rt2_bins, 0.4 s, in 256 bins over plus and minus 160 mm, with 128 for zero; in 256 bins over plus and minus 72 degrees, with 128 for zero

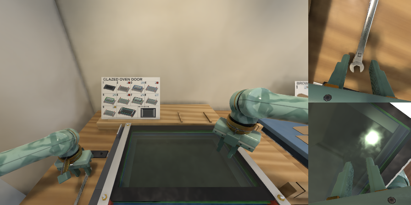R 438 -263 187, 0 0 -100, -72 -69 0, 24. L 437 317 33, 0 0 -100, -14 99 0, 35. Base. Head 0 30. Camera 196 0 536, 87 0 -50, 0 -100 0

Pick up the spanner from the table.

0 128 128 128 128 128 128 200 127 128 110 127 128 127 173 128 128 128 128 128
